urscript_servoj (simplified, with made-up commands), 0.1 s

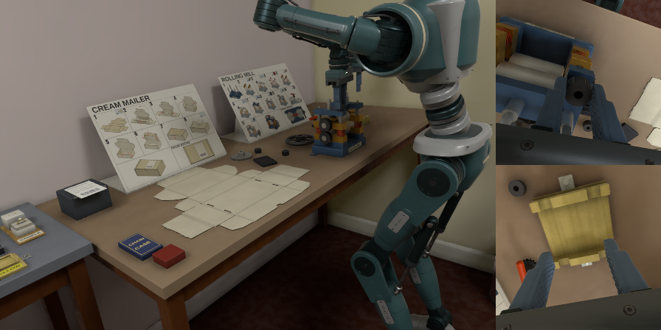R joints 100 62 -108 104 -87 81 -50, 449 -319 162, 0 0 -100, -100 0 0, 54. L joints 111 24 -110 131 -81 70 106, 281 60 182, -1 0 -100, -8 100 0, 25. Torso joints 419. Base. Camera -399 1211 471, 67 -66 -34, -73 -68 -10
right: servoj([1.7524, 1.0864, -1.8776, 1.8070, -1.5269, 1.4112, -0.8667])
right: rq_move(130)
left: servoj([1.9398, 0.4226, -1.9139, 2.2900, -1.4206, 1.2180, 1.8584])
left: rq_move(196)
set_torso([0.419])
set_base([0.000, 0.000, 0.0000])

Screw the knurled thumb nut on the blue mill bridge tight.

right: servoj([1.7522, 1.0857, -1.8776, 1.8056, -1.5265, 1.4113, -0.8674])
left: servoj([1.9185, 0.4272, -1.9037, 2.2830, -1.4273, 1.2285, 1.6440])
left: rq_move(253)
set_base([0.000, 0.000, -0.0004])
